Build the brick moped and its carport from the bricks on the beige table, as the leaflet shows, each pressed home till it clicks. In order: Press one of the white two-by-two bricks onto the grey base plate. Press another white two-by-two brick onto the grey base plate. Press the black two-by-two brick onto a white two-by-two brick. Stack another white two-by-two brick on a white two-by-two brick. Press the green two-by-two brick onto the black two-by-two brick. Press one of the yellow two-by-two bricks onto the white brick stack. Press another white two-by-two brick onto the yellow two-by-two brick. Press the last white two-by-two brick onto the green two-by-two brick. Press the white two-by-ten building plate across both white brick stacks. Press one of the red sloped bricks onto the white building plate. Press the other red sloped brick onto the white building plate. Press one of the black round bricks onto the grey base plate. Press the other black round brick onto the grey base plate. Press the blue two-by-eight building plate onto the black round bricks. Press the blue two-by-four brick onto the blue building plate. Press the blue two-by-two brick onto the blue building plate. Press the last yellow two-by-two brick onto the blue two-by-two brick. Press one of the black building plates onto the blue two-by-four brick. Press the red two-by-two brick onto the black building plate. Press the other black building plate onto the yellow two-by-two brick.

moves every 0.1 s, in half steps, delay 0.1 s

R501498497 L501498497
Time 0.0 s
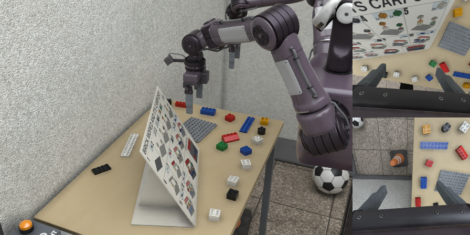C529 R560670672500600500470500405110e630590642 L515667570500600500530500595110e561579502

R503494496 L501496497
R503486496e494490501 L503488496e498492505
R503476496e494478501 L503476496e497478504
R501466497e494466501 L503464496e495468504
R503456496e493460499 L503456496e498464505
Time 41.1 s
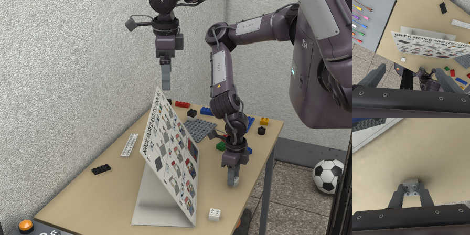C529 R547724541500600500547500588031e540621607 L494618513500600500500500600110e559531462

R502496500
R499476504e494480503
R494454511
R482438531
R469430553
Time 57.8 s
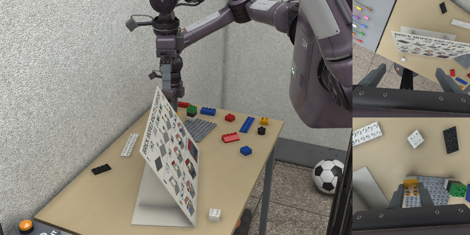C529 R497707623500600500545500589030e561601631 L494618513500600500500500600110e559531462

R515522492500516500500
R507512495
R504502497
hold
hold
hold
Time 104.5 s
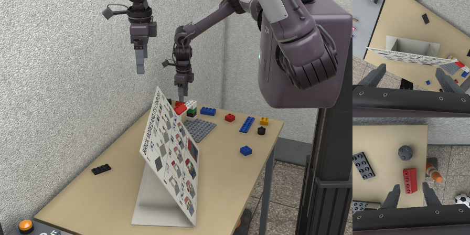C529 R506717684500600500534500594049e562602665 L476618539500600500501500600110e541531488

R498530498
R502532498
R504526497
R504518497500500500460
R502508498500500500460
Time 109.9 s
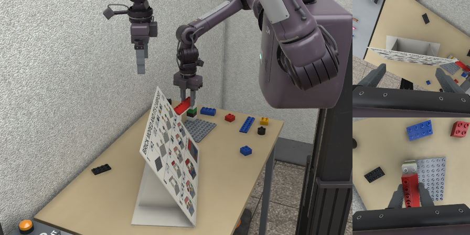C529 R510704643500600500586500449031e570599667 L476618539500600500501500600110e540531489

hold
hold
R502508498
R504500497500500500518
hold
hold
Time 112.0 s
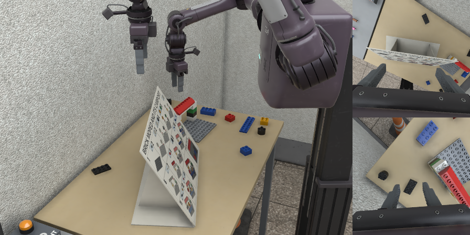C529 R498698670500600499532499405049e564600666 L476618540500600500501500600110e541531488

R465550578502560502500
R471558565500550500500e427536470
R479560548500536500500e428536466
R488548528502520502500
R499534508502508502500
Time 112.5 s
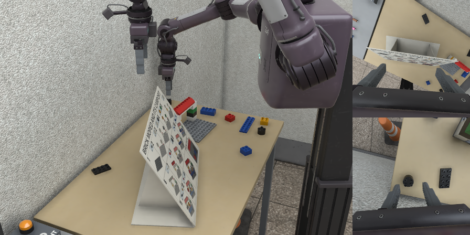C529 R489713688500600499487499401049e548609659 L475618540500600500501500600110e541530488

R502516500
hold
hold
hold
R501514496
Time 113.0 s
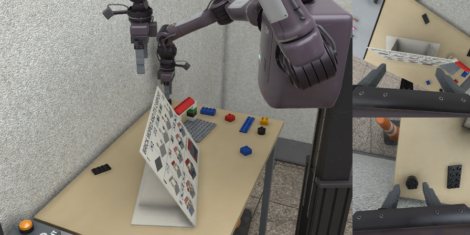C529 R489717689500600500485500401049e547610658 L476618539500600500501500600110e541530488

R499530494
R501532494
R503524495
R506514497
R504502497
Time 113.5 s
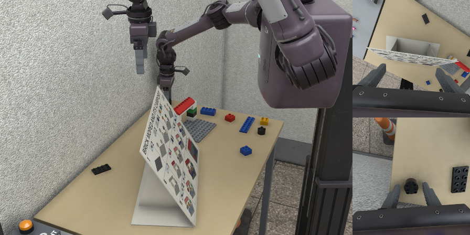C529 R489724688500600500485500401049e544615655 L476618539500600500501500600110e541530488

hold
R504496497500500500460
R504496497500500500460
R501496496500500500460
hold
R504498497502500500460
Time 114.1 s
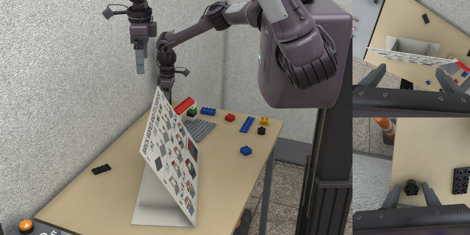C529 R488724688500600500485500401039e543615655 L476618539500600500501500600110e541530488

R506498497502500500468
R506494497
R507478491500496500500
R507458481500492500500
R517440461500484500500
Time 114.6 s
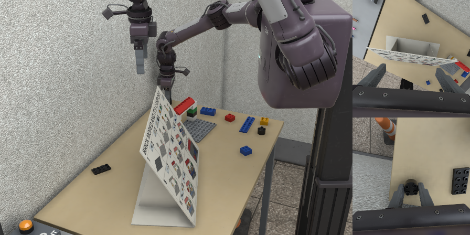C529 R489721688500600500487500401030e547611658 L476618540500600500501500600110e541530488

R528430441500474500500
R532428429498468500500
R533430420498464500500
R533438418500464500500
R533444418500464498500
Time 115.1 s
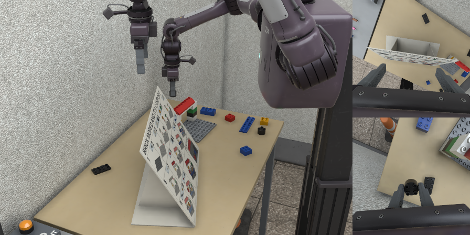C529 R496703671499600501515501401030e564601666 L476618539500600500501500600110e541531488

R533448418500464498500
R533452418498462500500
R535460418498462500500
R533466420500464498500
R533474420500464498500
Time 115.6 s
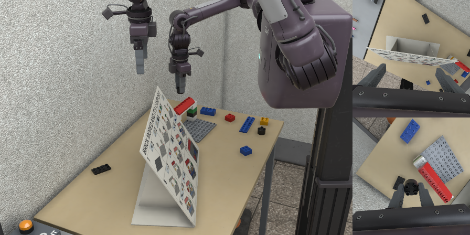C529 R504691649499600500548501412030e572597667 L476618539500600500501500600110e541531488

R533482418500464500500
R533496418500464500500
R535512420500464498500
R534534424500466498500
R530556429498468500500
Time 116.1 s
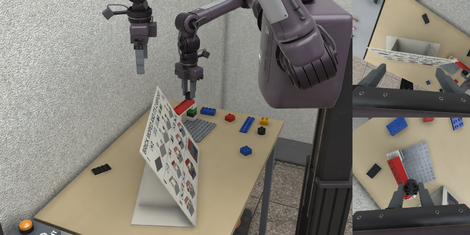C529 R513690627500600501575500434030e569599667 L476618539500600500501500600110e541531488

R522576444498474502500e460522490
R516590459500482500500e456526490
R509588477500490500500e460528488
R508580487500494500500
R503558493
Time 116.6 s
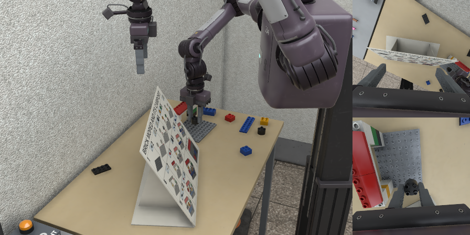C529 R517713616501600500586499449030e558606663 L476618539500600500501500600110e540530488

R504536497
R504516497
hold
hold
hold
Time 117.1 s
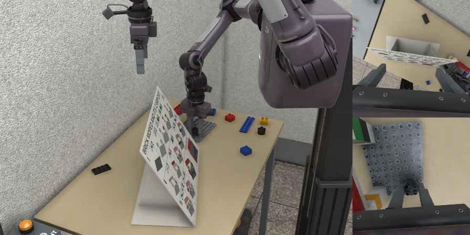C529 R518720615500600500586500449030e557608663 L476618539500600500501500600110e541530488

R500502500
R500506498
R502506498
R502504498
R502504498
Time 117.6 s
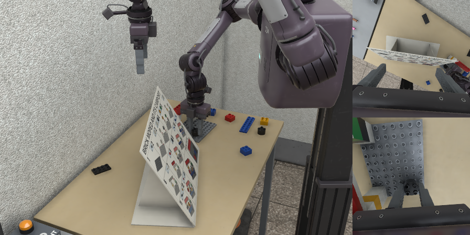C529 R517721615500600500586500449030e556609662 L476618539500600500501500600110e540530488

hold
R502500500
R502502500
R502506500
R502508498
R502514498
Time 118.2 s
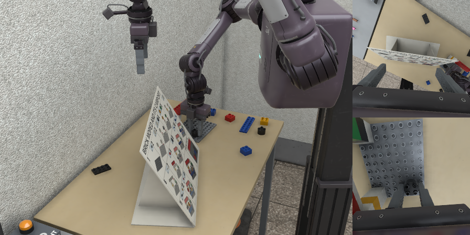C529 R517722615500600500586500449030e556609662 L476618539500600500501500600110e540530488

R502518500
hold
R504514499
hold
hold
